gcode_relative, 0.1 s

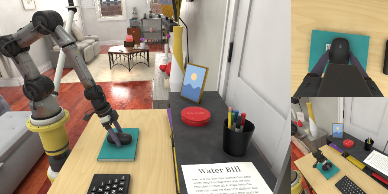R 321 -30 33, 34 0 -94, 1 -100 0, 62. Camera 502 -715 562, -8 90 -43, 100 6 -5

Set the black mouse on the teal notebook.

G91 G1 X0.0 Y0.0 Z0.0 A0.0 B0.0 C0.0 S52.2
